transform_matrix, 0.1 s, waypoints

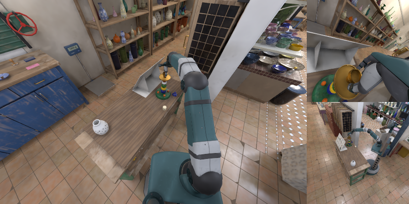R 789 168 289, 0 2 -100, 99 17 0, 31, tips 15 15 124, 15 79 125, 6 43 74. Base. Head 7 52. Camera 15 182 847, 61 7 -79, 12 -99 0
matrix: -0.171 0.985 -0.005 0.789 0.985 0.171 0.024 0.168 0.024 -0.001 -1.000 0.289; gripper: 0.031; thumb: 0.015 0.015 0.124; index: 0.015 0.079 0.125; middle: 0.006 0.043 0.074
base: 0.000 0.000 0.000
head: 0.119 0.903

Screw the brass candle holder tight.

matrix: -0.205 0.979 -0.002 0.789 0.979 0.205 0.001 0.168 0.002 -0.002 -1.000 0.289; gripper: 0.026; thumb: 0.015 0.020 0.124; index: 0.015 0.074 0.125
head: 0.109 0.902
